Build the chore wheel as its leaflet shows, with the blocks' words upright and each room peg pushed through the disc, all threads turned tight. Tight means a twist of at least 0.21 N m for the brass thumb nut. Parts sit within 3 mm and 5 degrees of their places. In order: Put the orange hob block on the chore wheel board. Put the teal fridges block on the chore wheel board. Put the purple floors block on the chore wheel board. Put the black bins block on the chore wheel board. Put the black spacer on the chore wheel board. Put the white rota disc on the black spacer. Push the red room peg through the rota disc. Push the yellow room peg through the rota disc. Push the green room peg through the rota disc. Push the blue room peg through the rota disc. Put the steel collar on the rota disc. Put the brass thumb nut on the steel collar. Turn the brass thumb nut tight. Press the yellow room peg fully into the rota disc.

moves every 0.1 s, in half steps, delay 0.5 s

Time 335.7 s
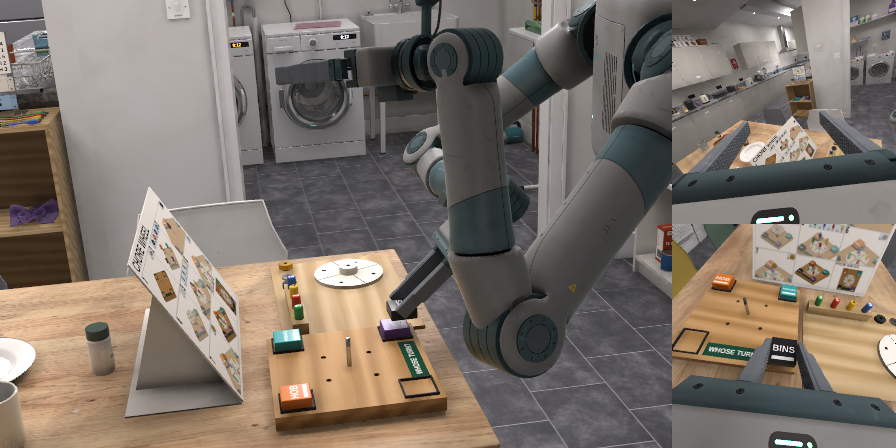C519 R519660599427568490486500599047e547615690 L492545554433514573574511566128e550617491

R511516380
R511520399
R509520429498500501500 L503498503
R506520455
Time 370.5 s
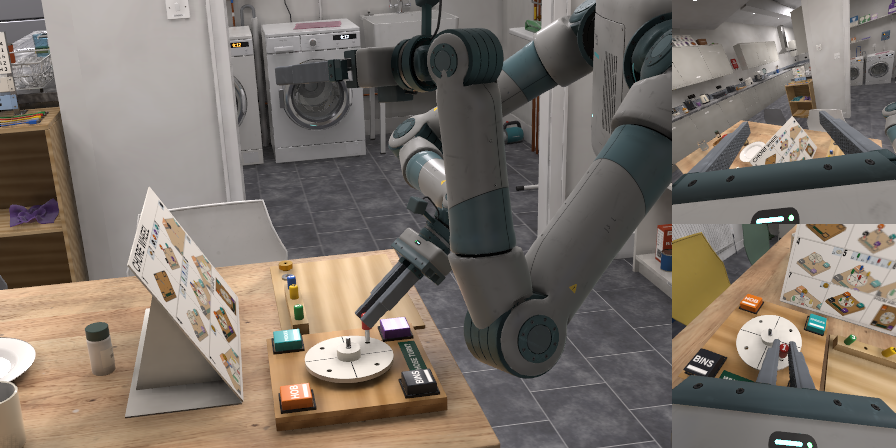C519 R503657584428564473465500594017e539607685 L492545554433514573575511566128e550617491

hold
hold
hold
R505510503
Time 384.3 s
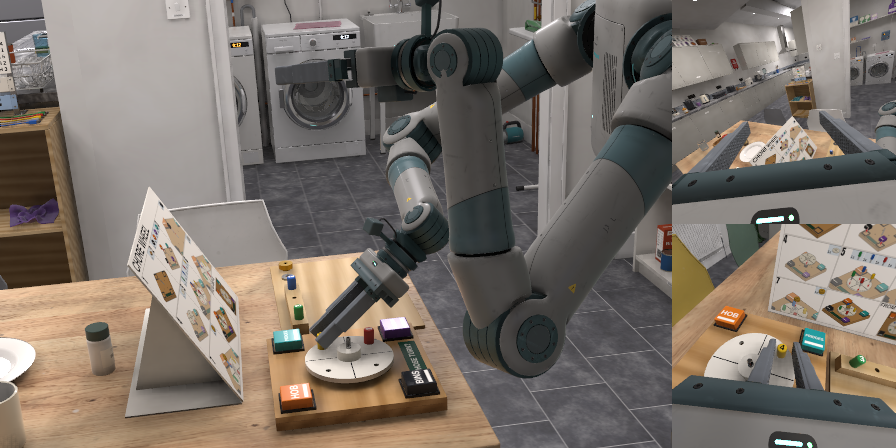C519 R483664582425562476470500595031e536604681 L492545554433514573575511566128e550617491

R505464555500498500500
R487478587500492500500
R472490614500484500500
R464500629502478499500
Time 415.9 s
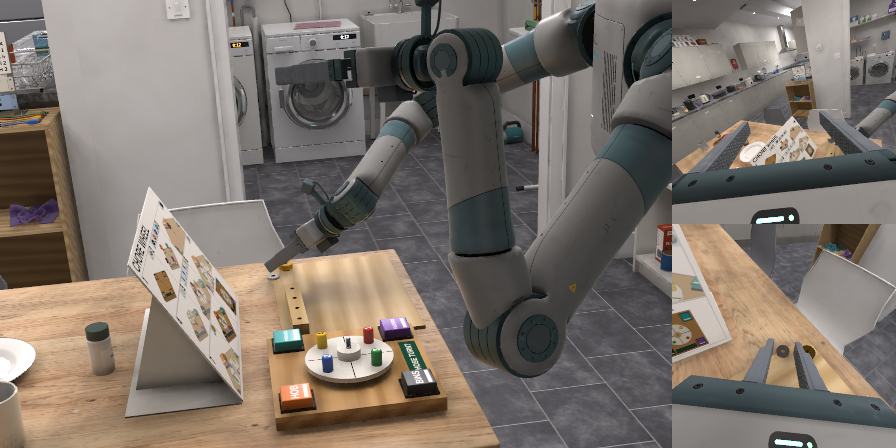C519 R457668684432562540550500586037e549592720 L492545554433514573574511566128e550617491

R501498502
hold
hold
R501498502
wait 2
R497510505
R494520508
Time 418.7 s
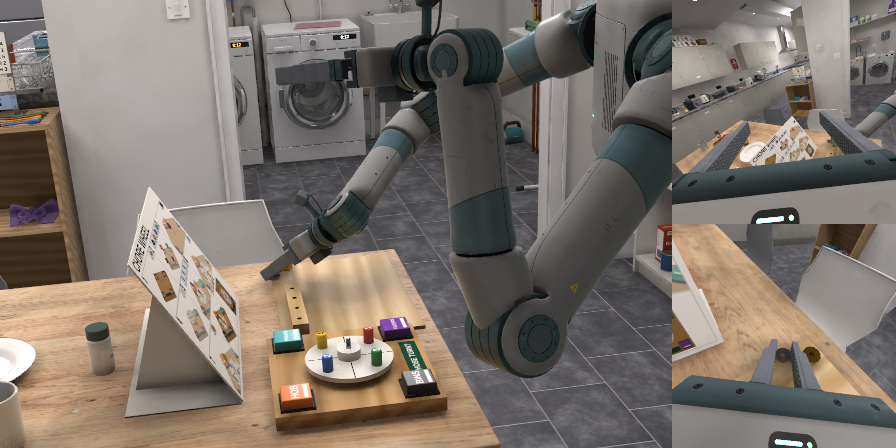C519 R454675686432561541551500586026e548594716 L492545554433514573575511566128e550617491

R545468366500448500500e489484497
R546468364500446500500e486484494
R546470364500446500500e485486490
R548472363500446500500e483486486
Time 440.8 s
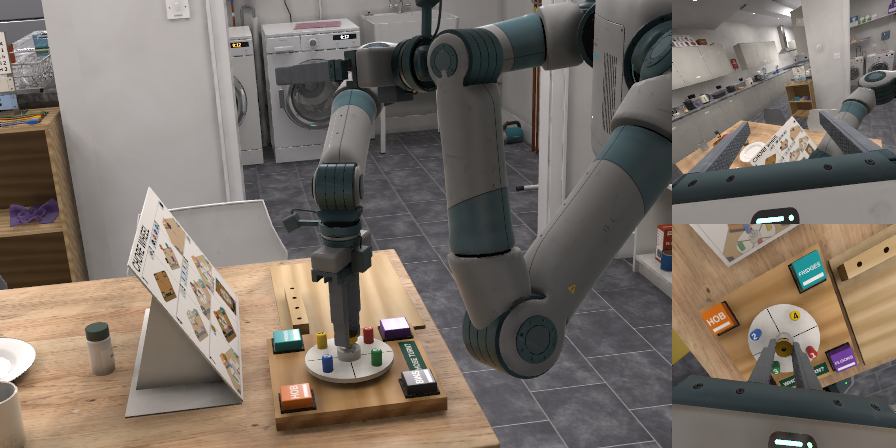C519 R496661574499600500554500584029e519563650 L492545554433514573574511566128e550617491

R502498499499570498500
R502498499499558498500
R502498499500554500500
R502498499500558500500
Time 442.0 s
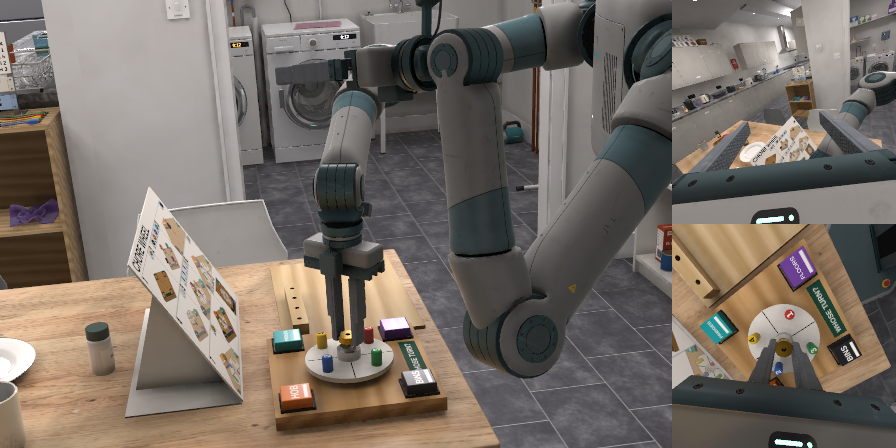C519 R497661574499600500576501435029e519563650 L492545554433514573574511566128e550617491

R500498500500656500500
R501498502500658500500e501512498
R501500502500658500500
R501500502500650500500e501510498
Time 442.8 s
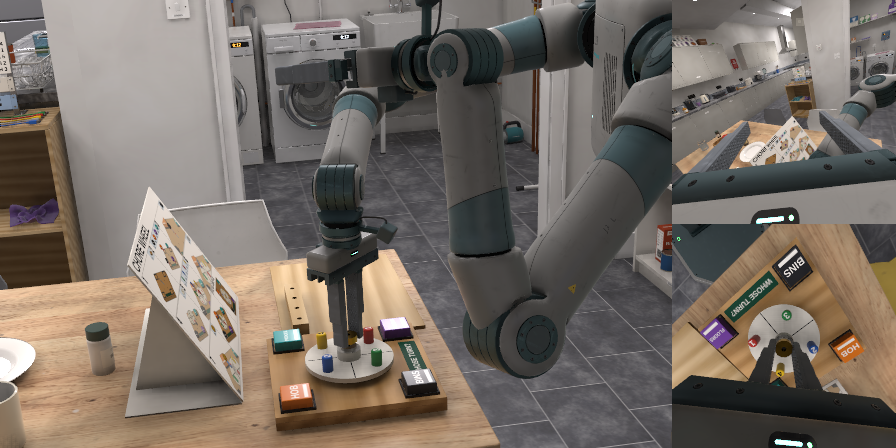C519 R497661573500600500429500429029e519566651 L492545554433514573574511566128e550617491

hold
hold
hold
R501500502500500500511
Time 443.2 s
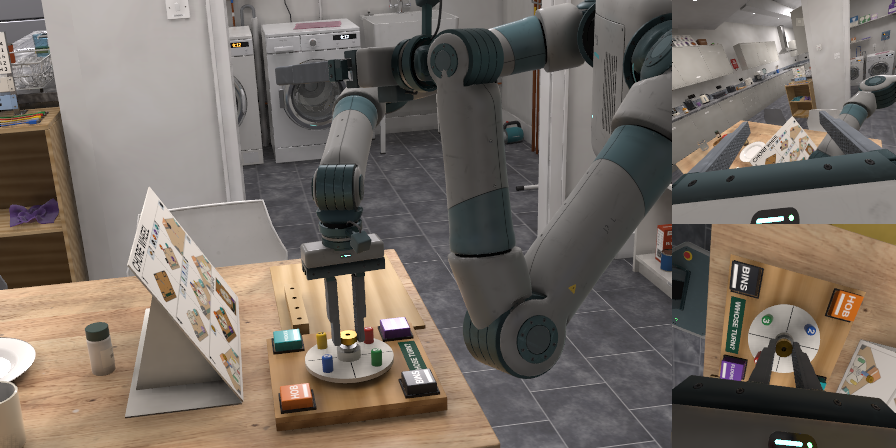C519 R496661573500600500402500479029e519567651 L492545554433514573574511566128e550617491

hold
hold
hold
R504498501500476500500
R502496501500430500500
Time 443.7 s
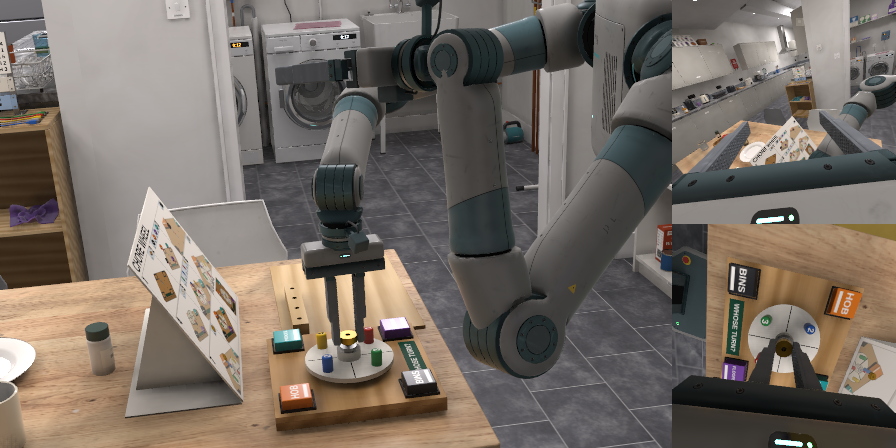C519 R496661573500600500402500481029e519567651 L492545554433514573574511566128e550617491

R502496501500388500500e501496496
R502498501498360501500
R502498501498350501500e498490494
R503498503498346501500
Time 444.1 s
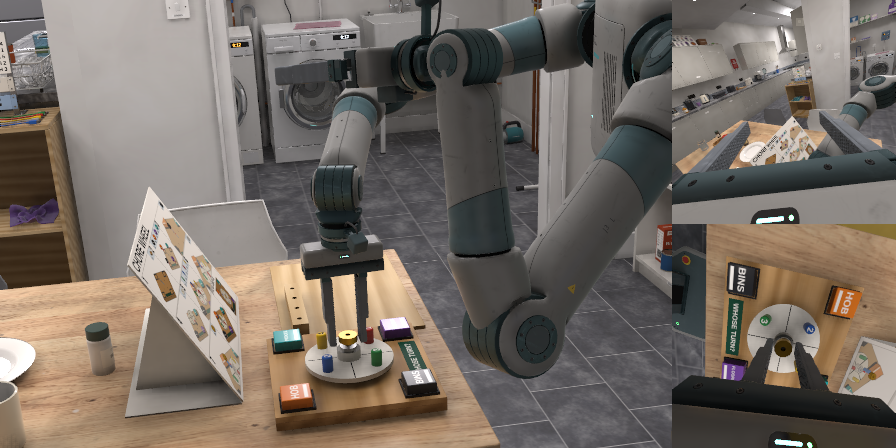C519 R496661573500600500402500481040e519567651 L492545554433514573575511566128e550617491

R501498502500344500500
R501496502500344500500e500496492
R502498501500344500500
R502498501500344500500e500492492
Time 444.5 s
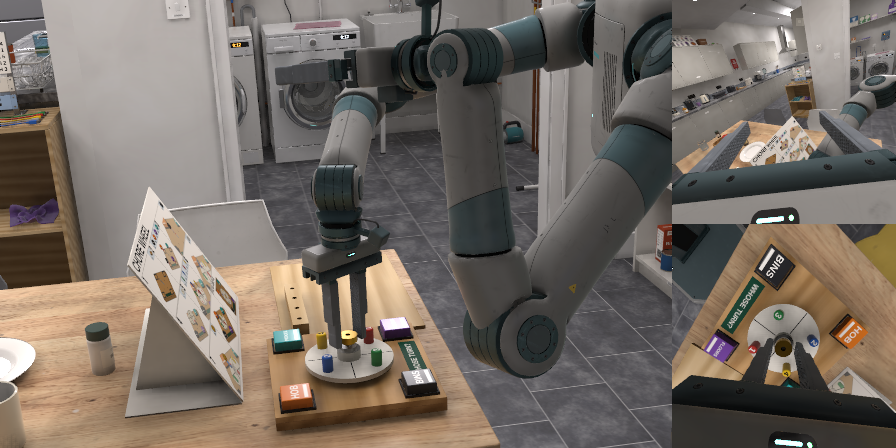C519 R496661573500600500427500431040e519566651 L492545554433514573575511566128e550617491

R503498503498344501500
R502498501498344501500
R502498501498344501500e499494498
R502498501500344500500
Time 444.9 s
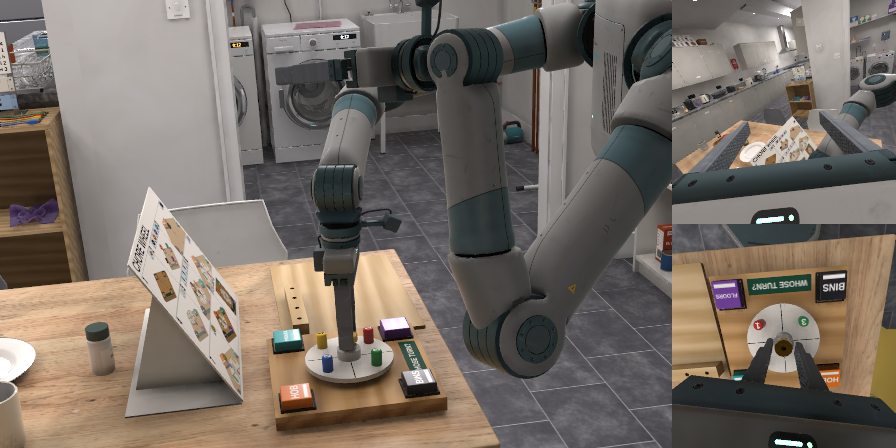C519 R496661573500600500502500400040e519565650 L492545554433514573575511566128e550617491

R502498501500342500500
R501498502500342500500e501496496
R501498502498344501500
R501498502498344501500
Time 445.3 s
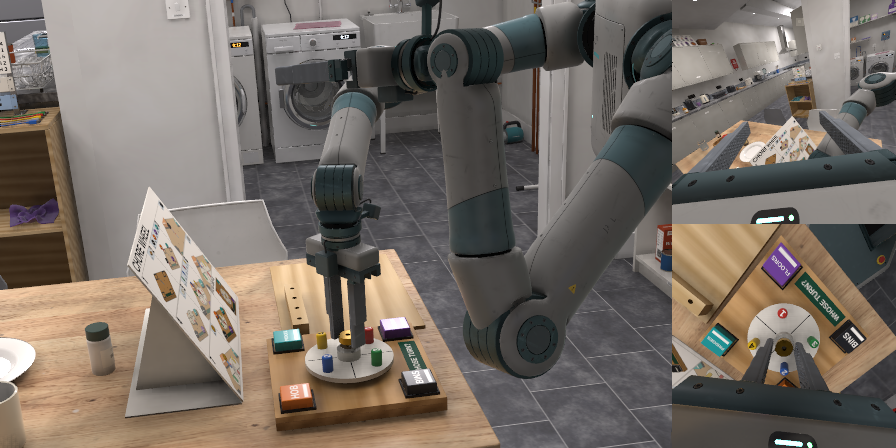C519 R496661573500600500575500434040e519564650 L492545554433514573574511566128e550617491

R503498503498344501500e500496500
R503498503498344501500
R502496501499344502500
R502498501498344501500e500498494
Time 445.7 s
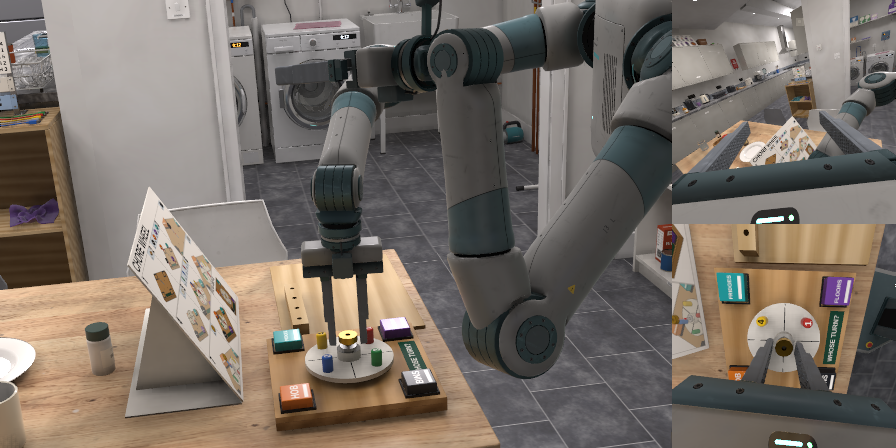C519 R496661573500600500599499512040e519564650 L492545554433514573574511566128e550617491

R502498501500344500500
R502498501500344500500
R502498501498344501500e500500494
R501498502498344501500
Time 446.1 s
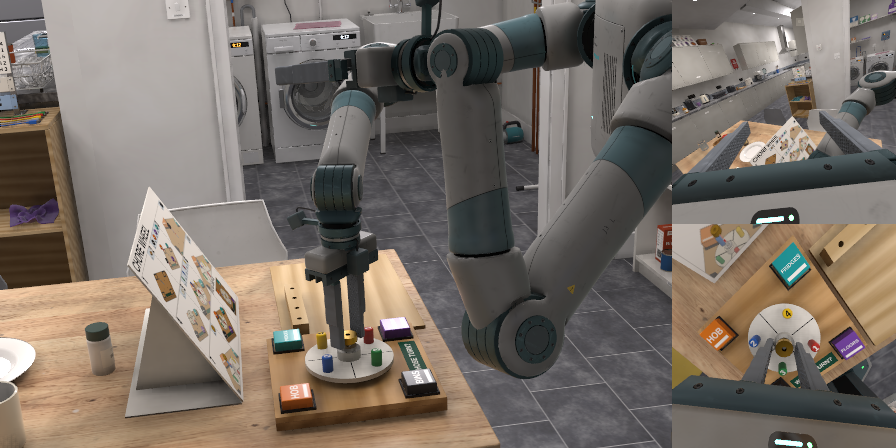C519 R496661574500600500557500582040e519563650 L492545554433514573574511566128e550617491

R501498502498368501500
R502498501498412501500
R502498501
hold
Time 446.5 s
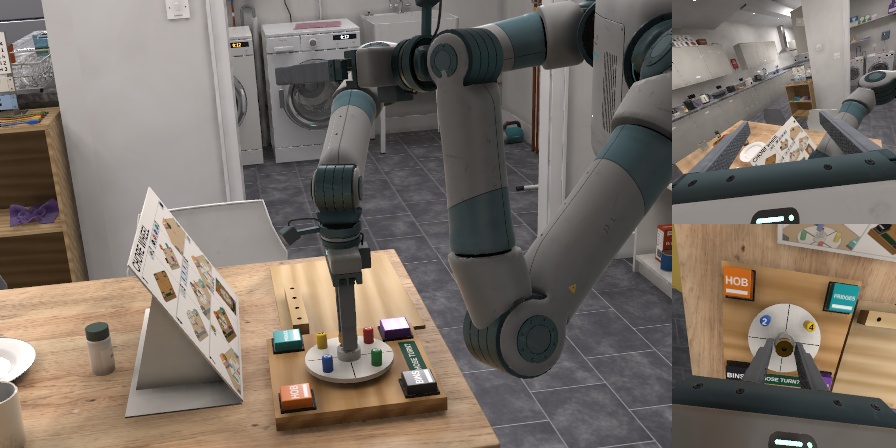C519 R496661573500600501478499598040e519562649 L492545554433514573575511566128e550617491

R502498501500494500460
hold
hold
hold
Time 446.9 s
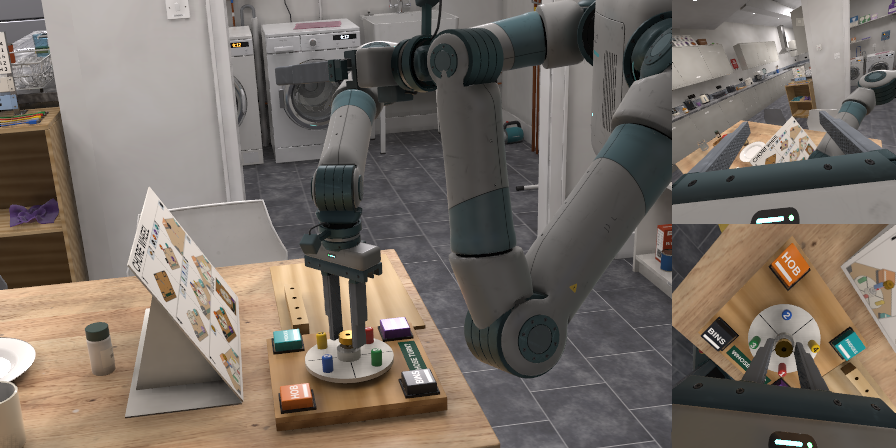C519 R496661573500600500423500564040e519562649 L492545554433514573574511566128e551617491

R502498501500526500500
R502498501500570500500e499500498
R502498501500614500500
R502498501500640500500
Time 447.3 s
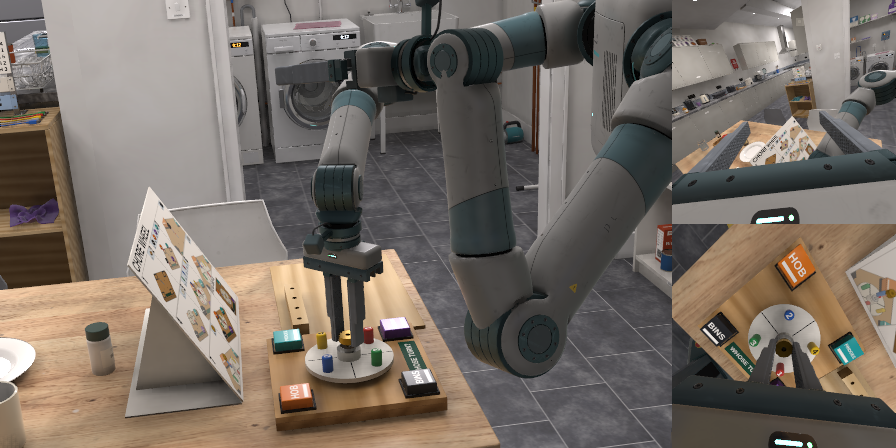C519 R496661574500600500420500560029e519562649 L492545554433514573575511566128e551617491

R502498501502650499500e501504498
R502498501502654499500
R502498501502656499500
R502498501502656499500e501502498
R502498501502656499500
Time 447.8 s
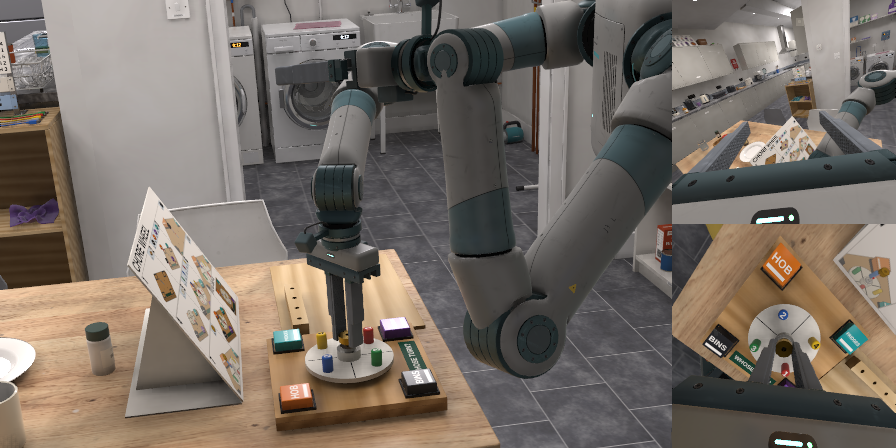C519 R496661574500600500439500580029e519562650 L492545554433514573574511566128e550617491

R502498501502656499500
R502498499502656499500e502506493
R502498499502656499500
R502498499500656500500e501504496
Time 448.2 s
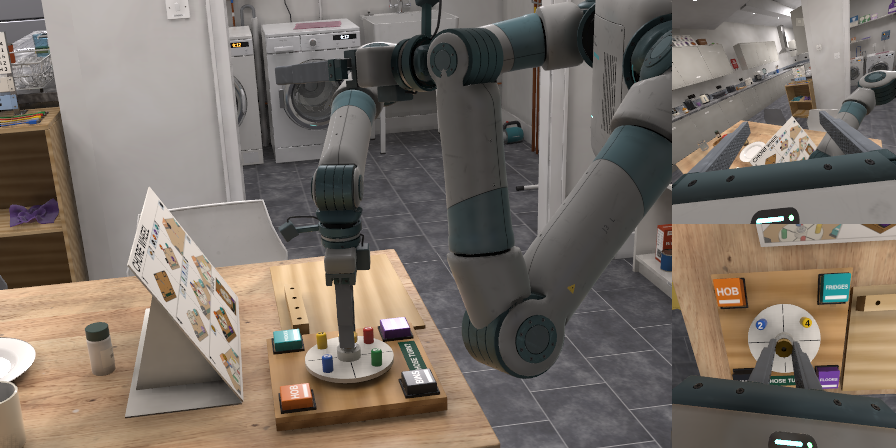C519 R496661574500600500516500599029e519563650 L492545554433514573575511566128e550617491

R502498499500658500500
R502498499500658500500
R502498499500658500500e501508498
R502498499500656500500
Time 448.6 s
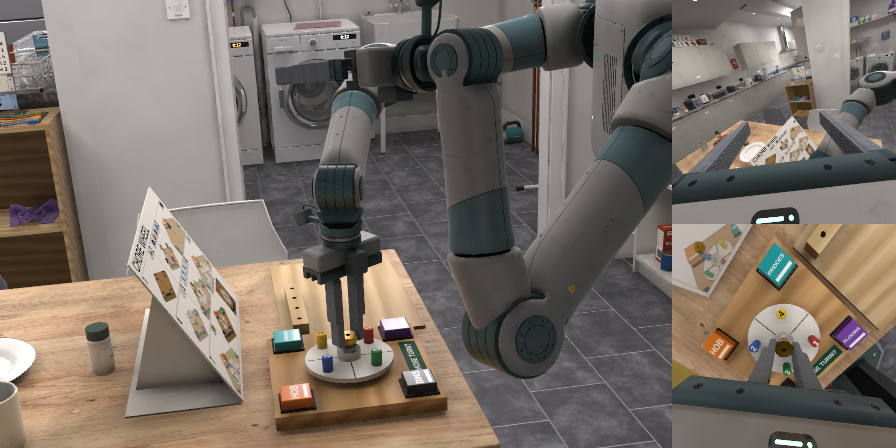C519 R496661574500600500584500554029e519563650 L492545554433514573575511566128e550617491

R500498500500656500500e501506498
R500498500500656500500
R500498500500656500500e501506498
R500498500500656500500
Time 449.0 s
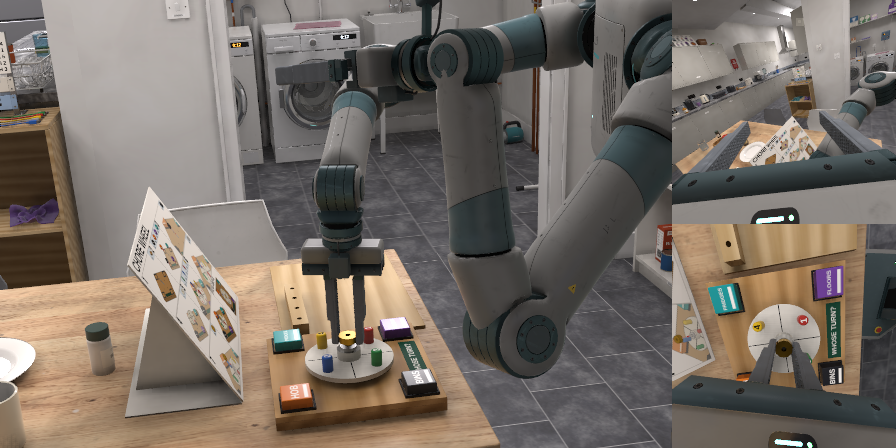C519 R496661574500600501596501474029e519564650 L492545554433514573575511566128e550617491

R500498500500658500500
R500498500500658500500e501510498
R500498500500658500500
R501498502500656500500e501510496
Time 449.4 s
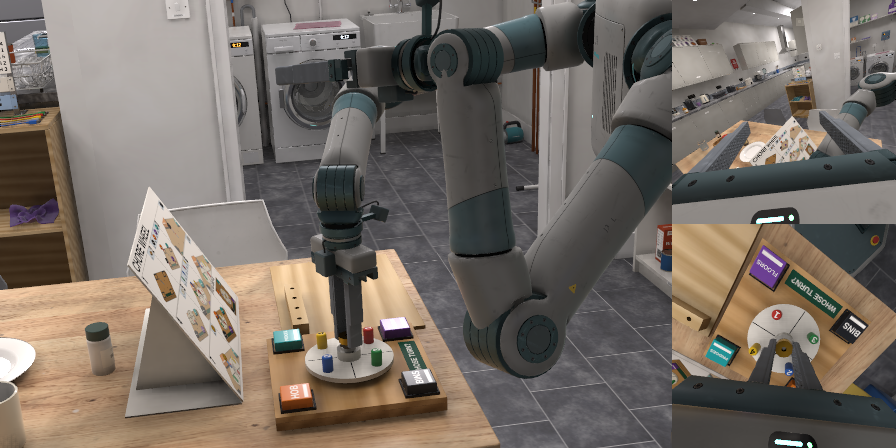C519 R497661574500600500545501411029e519564650 L492545554433514573574511566128e550617491

R501498502500656500500
R501498502500632500500e501510496
R501498502500588500500
hold
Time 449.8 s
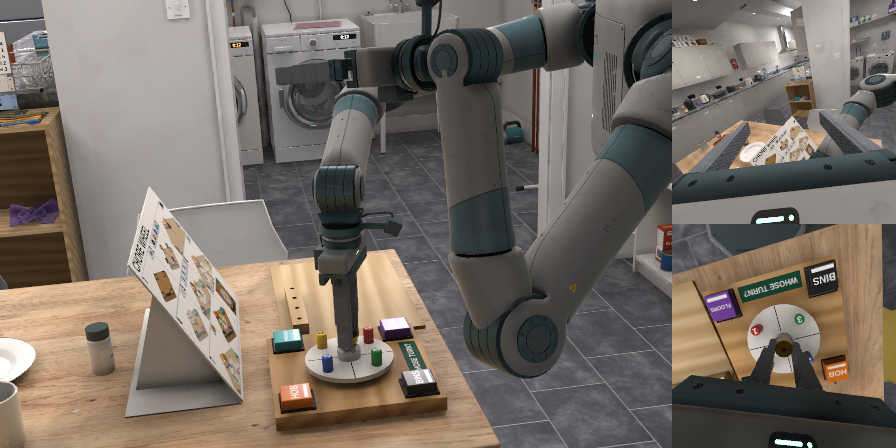C519 R497661574500600500464500407029e519566651 L492545554433514573574511566128e550617491

hold
hold
hold
hold
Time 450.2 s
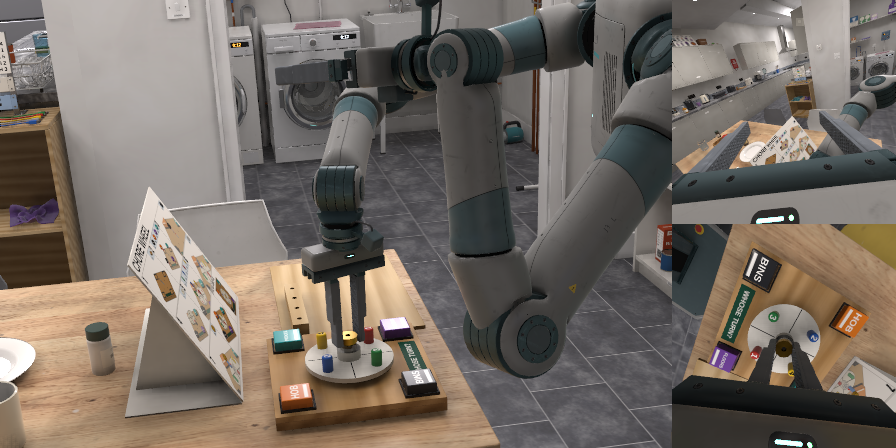C519 R496661573500600500407500462029e519567651 L492545554433514573574511566128e550617491

R501498502500500500511
hold
hold
hold
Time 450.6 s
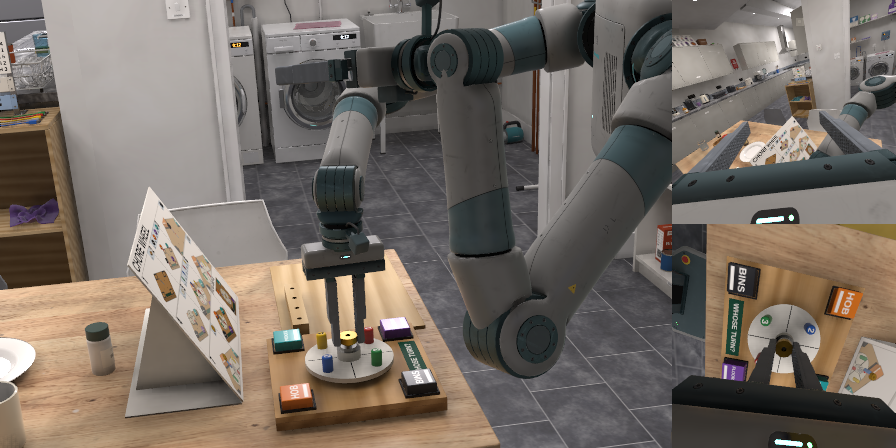C519 R496661573500600500402500481029e519567651 L492545554433514573574511566128e550617491

R504498501500492500500
R502498501500454500500
R502498501500408500500e500498494
R502498501500372500500
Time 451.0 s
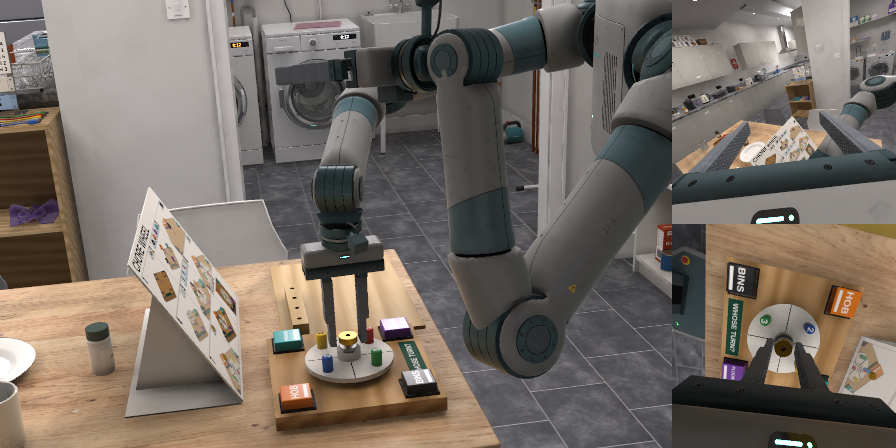C519 R496661574500600500402500481040e519567651 L492545554433514573574511566128e550617491

R502498501500354500500e500490492
R502498501498346501500
R501496502498344501500
R501498504500344500500e499494496
R501498504500344500500
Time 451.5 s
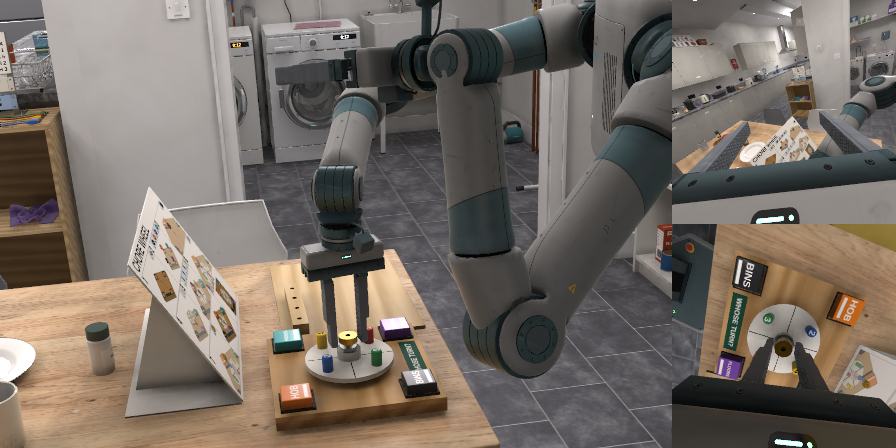C519 R496661573500600500407500463040e519567651 L492545554433514573574511566128e550617491

R502498501500344500500
R502498501500344500500e500496492
R502498501500344500500
R502498501500344500500
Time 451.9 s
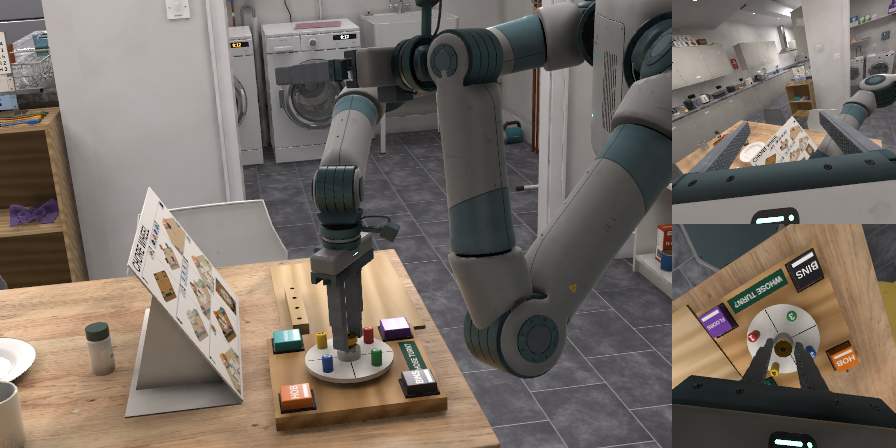C519 R496661573500600500461500408040e519566651 L492545554433514573575511566128e550617491

R502498501498344501500e499494498
R502498501498344501500
R502496501498344501500
R501496504500342500500e500500492
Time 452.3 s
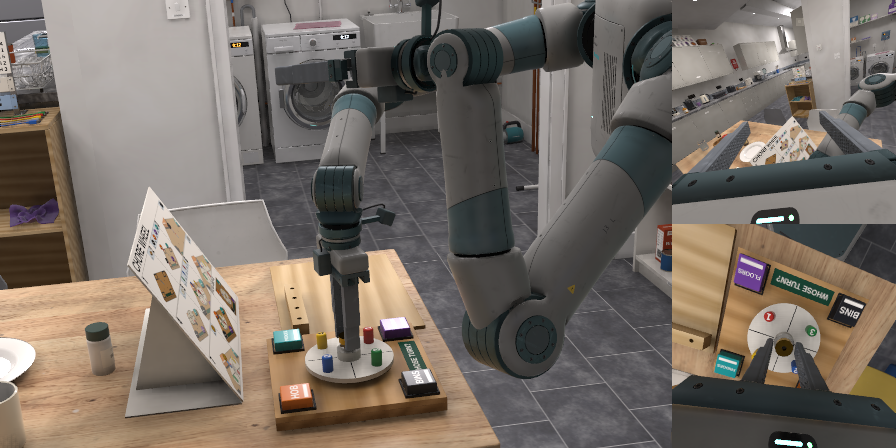C519 R496661573500600500542500409040e519565650 L492545554433514573574511566128e550617491

R501496502500342500500
R502498501500342500500e501494496
R502498501498344501500
R502498501498344501500
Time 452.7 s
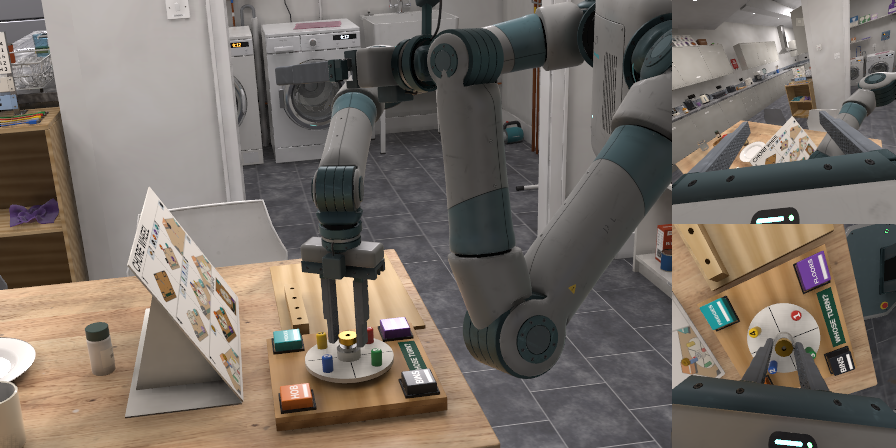C519 R496661573500600500596500470040e519564650 L492545554433514573574511566128e550617491

R501498502498344501500e500498494
R502498501498344501500
R502498501498344501500
R502498501498344501500e499500498
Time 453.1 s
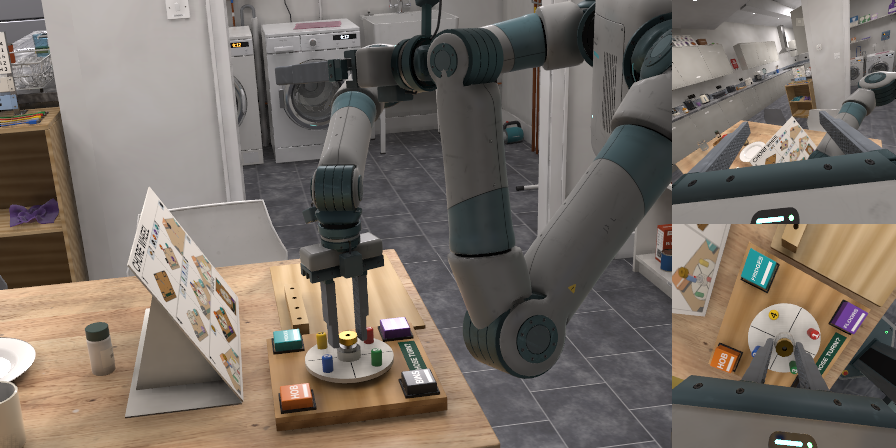C519 R496661573500600500586500552040e519563650 L492545554433514573574511566128e550617491

R501498502498344501500
R501498502499352502500
R502498501500390500500e501498498
R503498503500434500500
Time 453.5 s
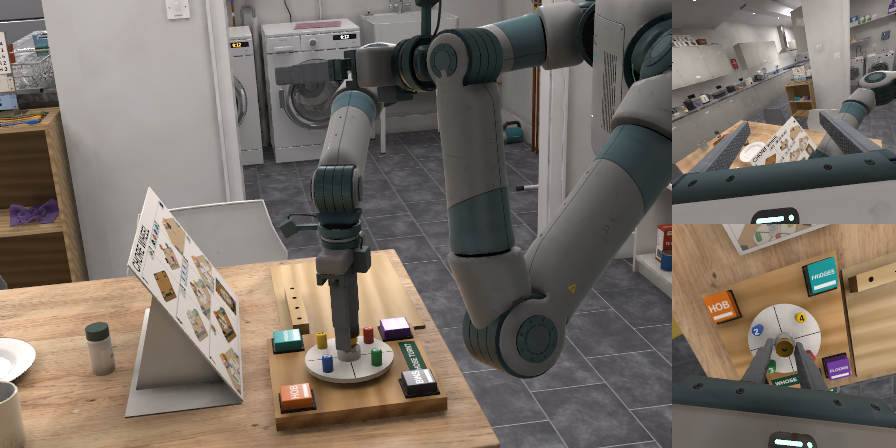C519 R496661573500600500519500598040e519562649 L492545554433514573575511566128e550617491

R502498501500472500500
R502498501500490500460
hold
hold
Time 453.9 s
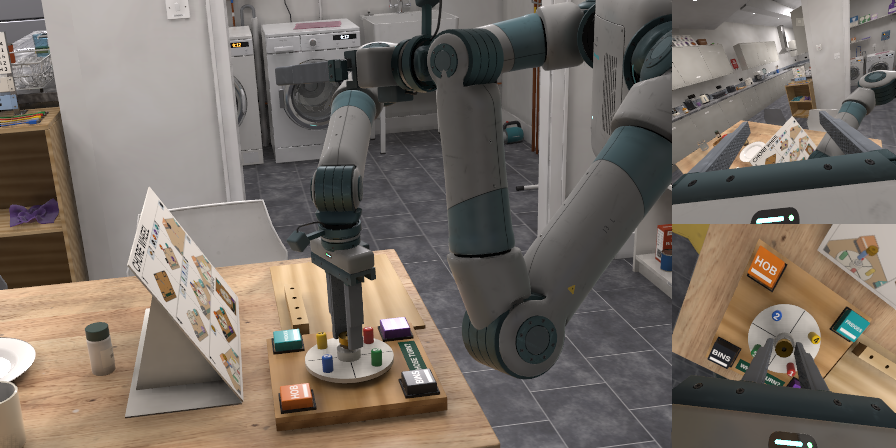C519 R496661573500600500440500580040e519562649 L492545554433514573574511566128e550617491

hold
hold
hold
R502498501500508500500
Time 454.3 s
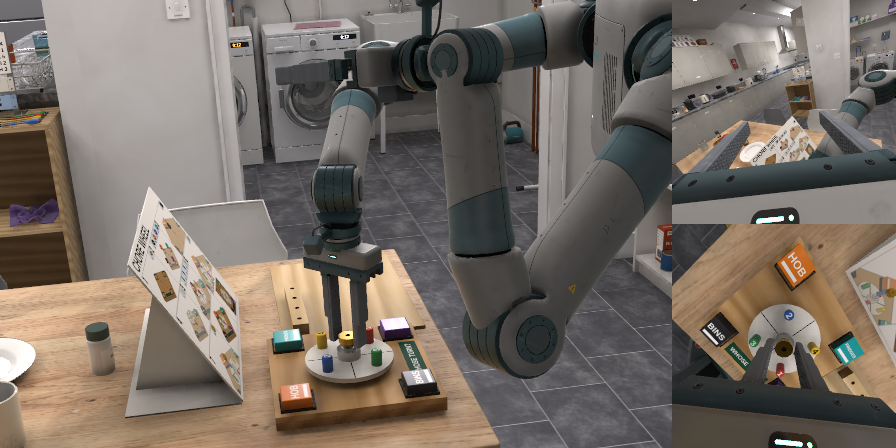C519 R496661573500600500420500560040e519562649 L492545554433514573574511566128e550617491

R502498501500546500500
R502498501500592500500
R502498501500628500500e501504502
R502498501500646500500
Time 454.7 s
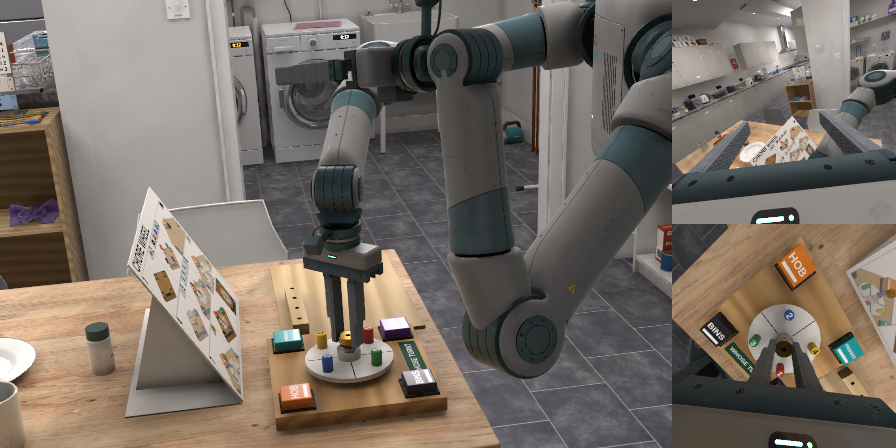C519 R496661573500600500420500560029e519562649 L492545554433514573575511566128e550617491

R502498501500654500500
R502498501500656500500e500506494
R502498501502656499500
R502498501502656499500
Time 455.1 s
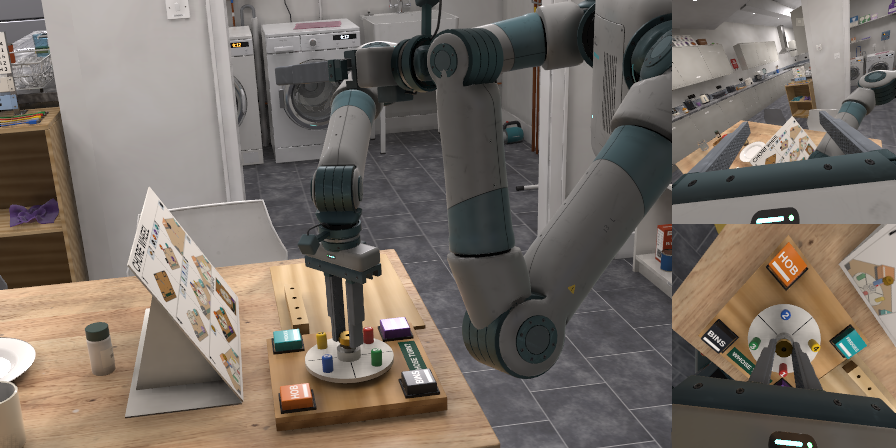C519 R496661574500600500433500574029e519562649 L492545554433514573575511566128e550617491

R502498501502656499500e500502494
R502498501502656499500
R502498499502656499500
R502498499502658499500e502508491
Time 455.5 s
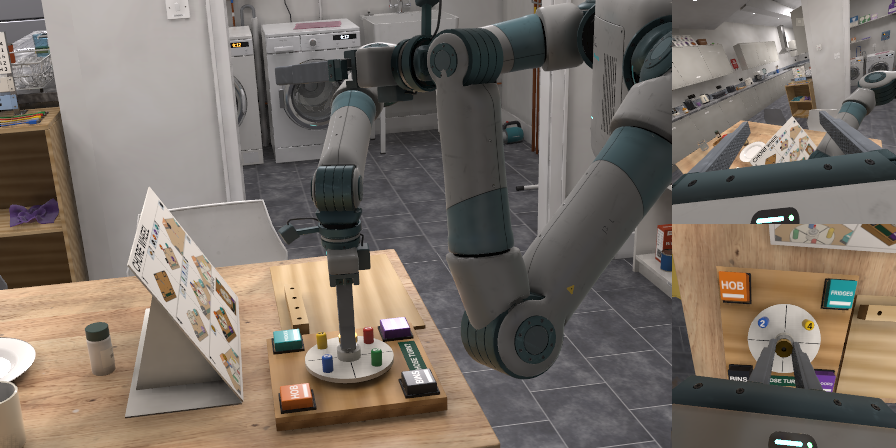C519 R496661574500600500506500600029e519563650 L492545554433514573575511566128e549617491

R502498499501658498500
R502498499499658498500e501506496
R502498499499656498500
R502498499499652498500
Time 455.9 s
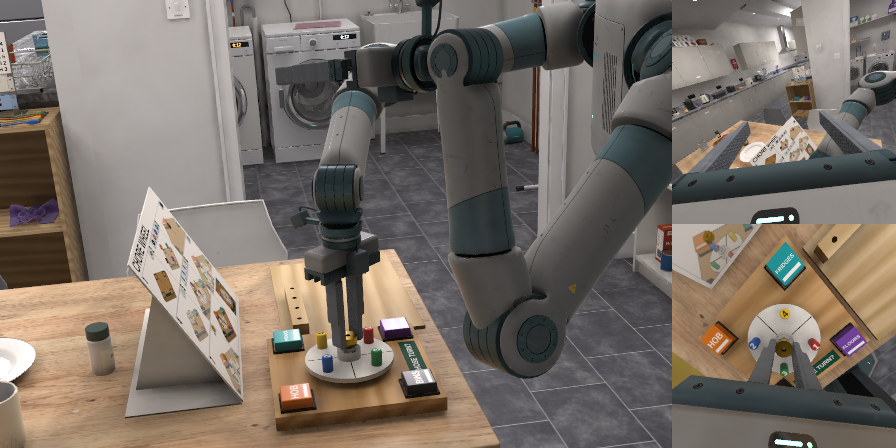C519 R496661574500600500578500563029e519563650 L492545554433514573575511566128e550617491

R502498499499626498500
R500498500499596498500e501506496
R500498500499570498500
R500498500500558500500
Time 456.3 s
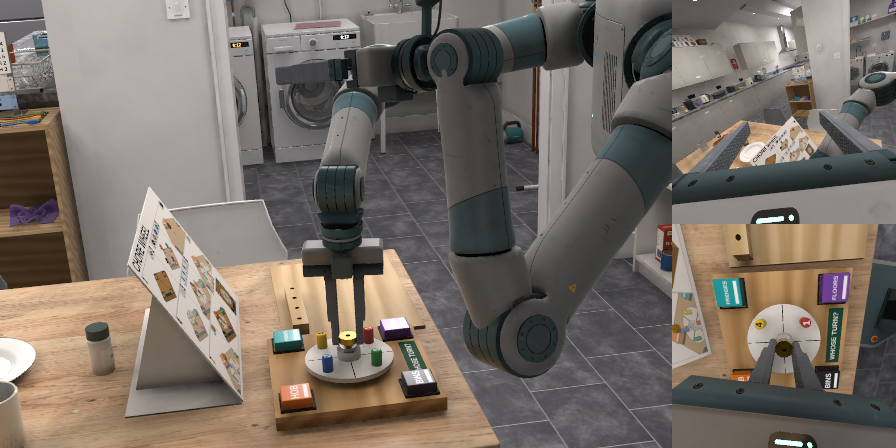C519 R496661574499600500599501484029e519564650 L492545554433514573575511566128e550617491

R500498500500554500500
R500498500500558500500
R500498500500582500500e501506498
R500498500500612500500
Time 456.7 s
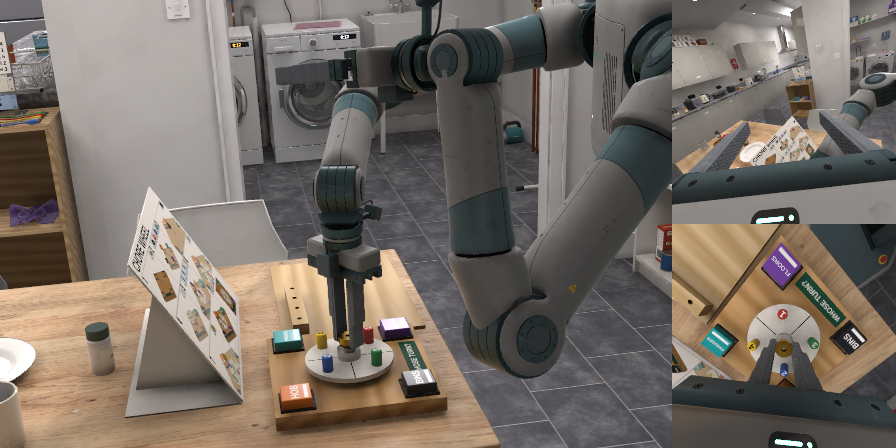C519 R497661574500600500564501423029e519565650 L492545554433514573574511566128e550617491

R500498500500638500500e501506498
R500498500500650500500
R500498500500654500500
R501498502500656500500e501512496
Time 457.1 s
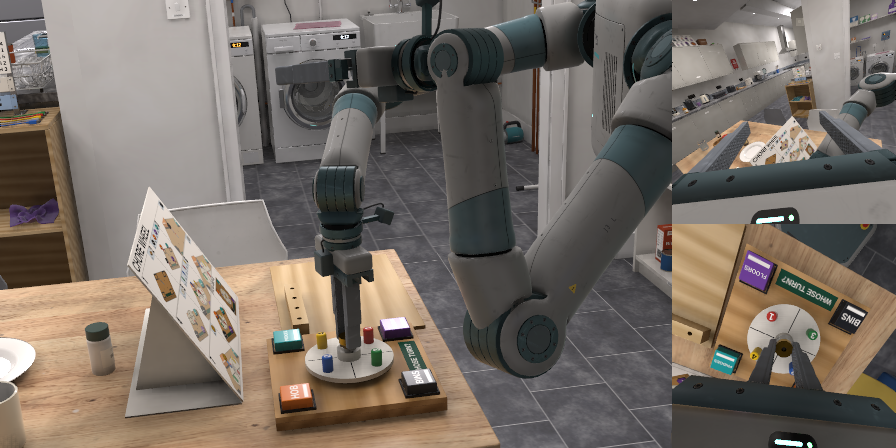C519 R497661574500600500537501407029e519565650 L492545554433514573574511566128e550617491

R501498502500656500500
R501498502500650500500e501508496
R501498502500610500500
R501498502500566500500
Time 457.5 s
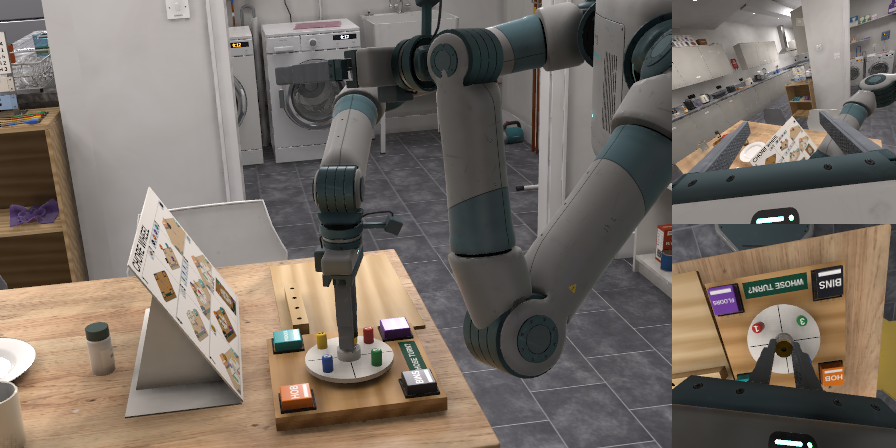C519 R497662574500600500473500404029e519565650 L492545554433514573575511566128e550617491

hold
hold
hold
hold
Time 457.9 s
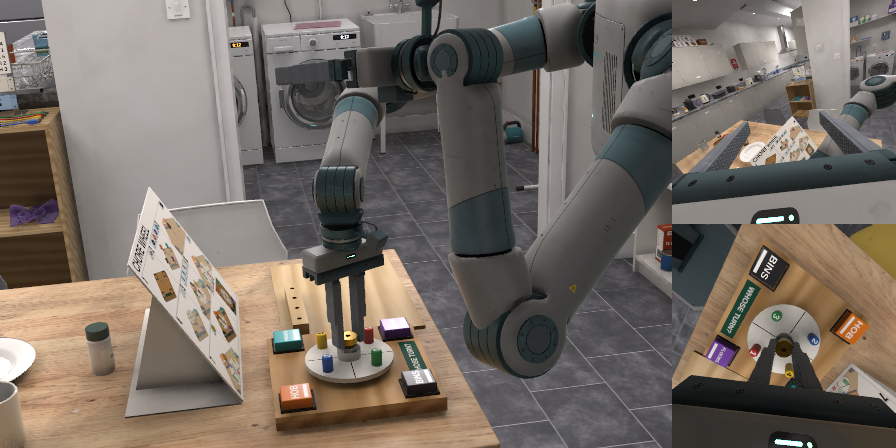C519 R496662573500600500411500454029e519567651 L492545554433514573574511566128e550617491

hold
R501498502500498500511
hold
hold
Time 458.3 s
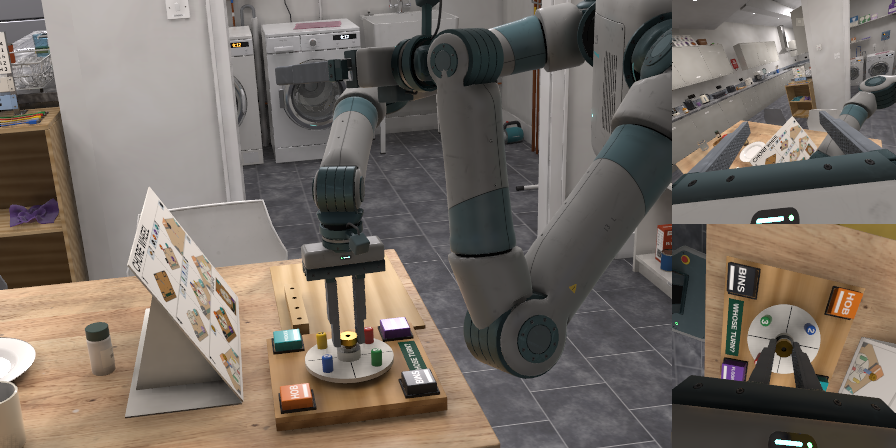C519 R496662573500600500402500481029e519567651 L492545554433514573574511566128e550617491

hold
R504498501500476500500
R502498501500432500500
R502498501500388500500e499492496
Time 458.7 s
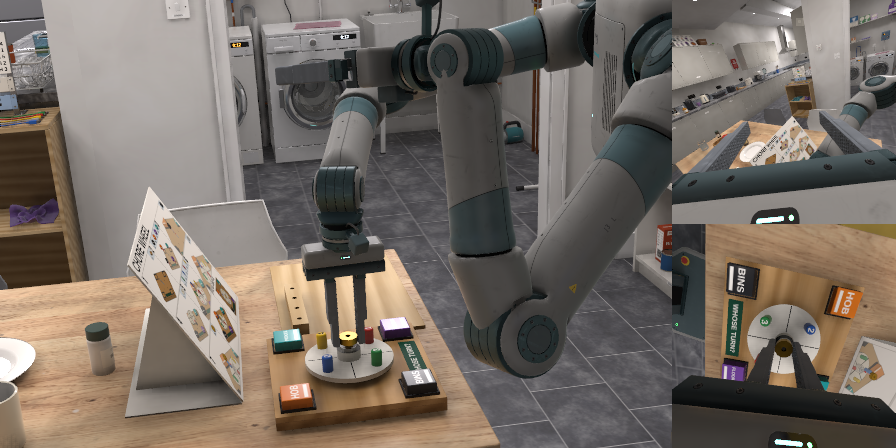C519 R496662573499600500402500481040e519567651 L492545554433514573575511566128e550617491

R502498501500360500500
R502498501500350500500
R502496501500346500500e500496492
R503498503500344500500
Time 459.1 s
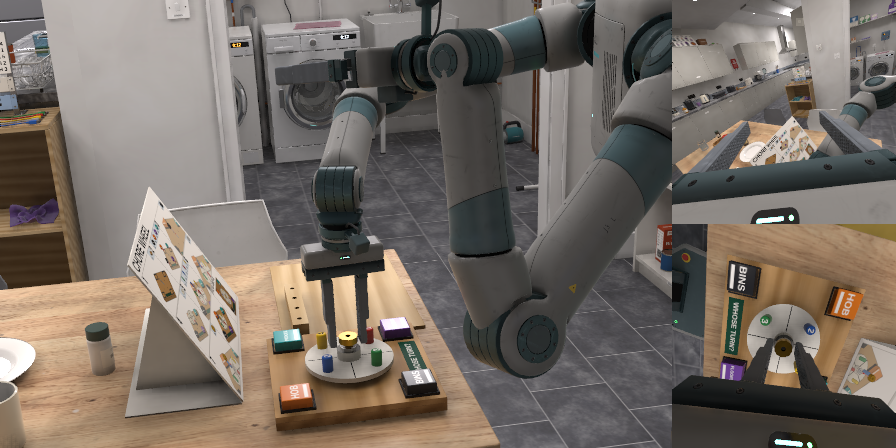C519 R496662573500600500403500476040e519567651 L492545554433514573575511566128e550617491

R501498504500344500500e500494492
R503498503500344500500
R501498502498344501500e498494494
R502498501498344501500
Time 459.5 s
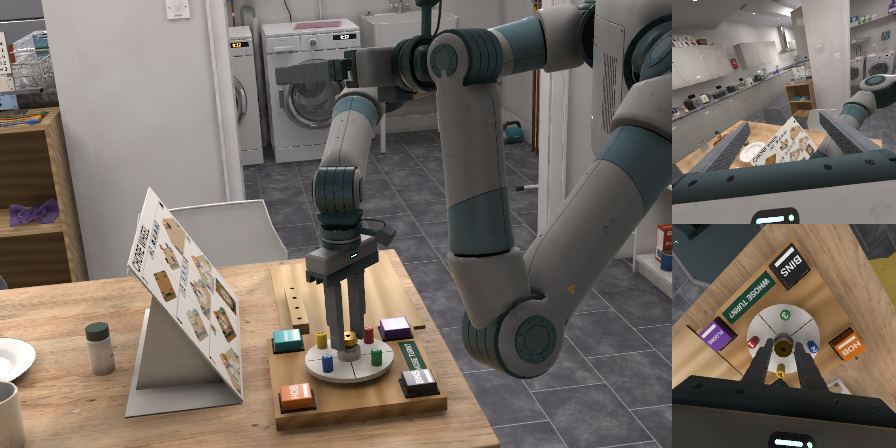C519 R496662573500600500443500418040e519566650 L492545554433514573574511566128e550617491

R502498501498342501500
R502498501500342500500e500496494
R502498501500344500500
R502498501500344500500
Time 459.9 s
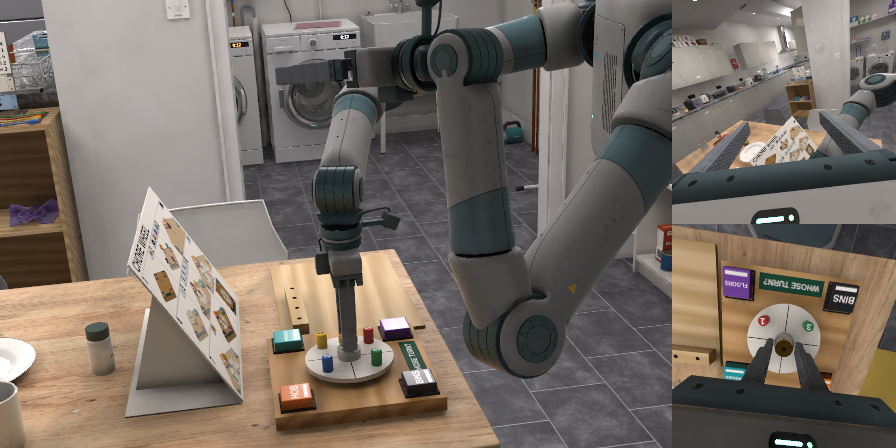C519 R496662574500600501522501402040e519565650 L492545554433514573574511566128e550617491

R501498502500344500500e501494496
R501498502500344500500
R501496502498344501500
R502498501498344501500e500498500
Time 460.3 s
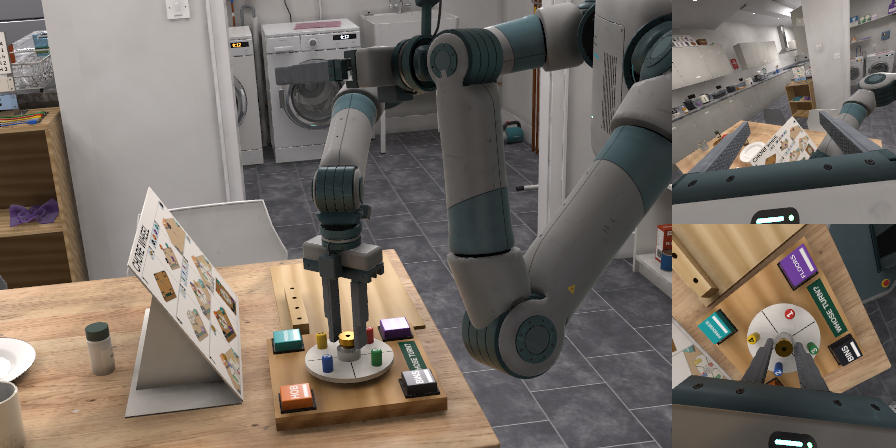C519 R496662574500600500588500452040e519564650 L492545554433514573575511566128e550617491

R503498503498344501500
R503498503498344501500
R502498501498344501500e500500494
R502498501498342501500
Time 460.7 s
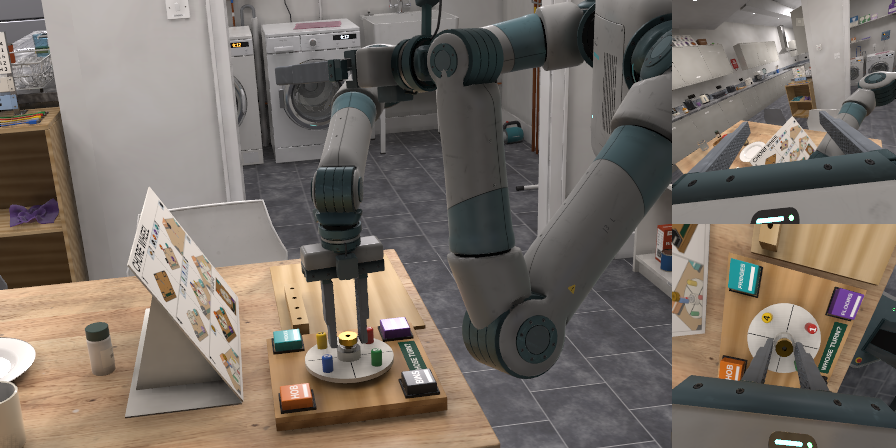C519 R496662573500600501595500532040e519563649 L492545554433514573574511566128e550617491

R502498501498342501500
R502498501498344501500e500498492
R501498502499344502500
R501496502499368502500
